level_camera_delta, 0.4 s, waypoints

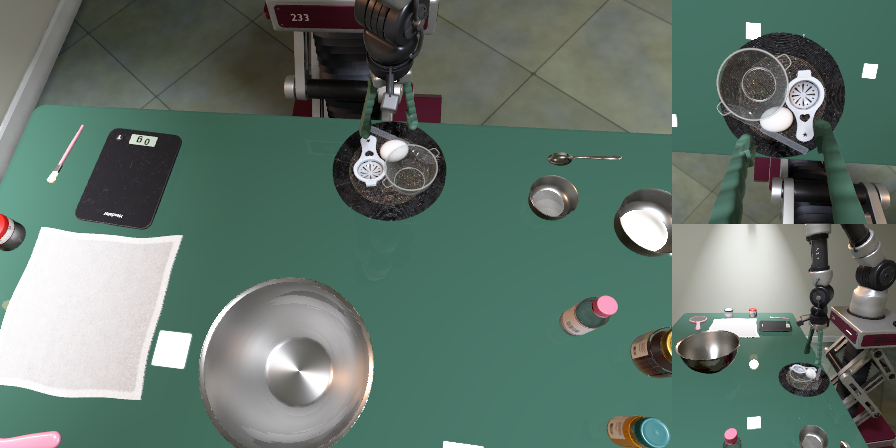R 27 715 493, -1 100 0, -99 -1 -16, 70. Camera 1576, -9 92 39, 100 9 0

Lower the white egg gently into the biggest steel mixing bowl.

R512577501493498498500
